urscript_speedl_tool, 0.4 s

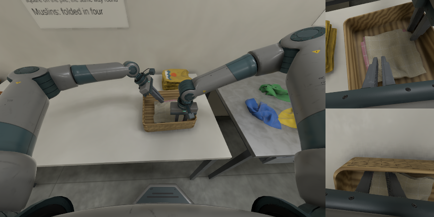R 101 555 367, -1 100 4, -100 -1 -1, 33. L -7 494 502, 57 82 1, -1 1 -100, 10. Base. Head 0 49. Camera 576, 0 75 66, 100 0 0

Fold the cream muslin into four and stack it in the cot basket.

speedl(in_tool([-0.001, 0.001, -0.005, 0.01, 0.01, 0.00]), a=5) # right
rq_move(208) # right
speedl(in_tool([0.000, 0.001, -0.001, 0.00, 0.00, 0.00]), a=5) # left
rq_move(235) # left
set_base([0.000, 0.000, 0.000])
set_head([0.00, 0.00])
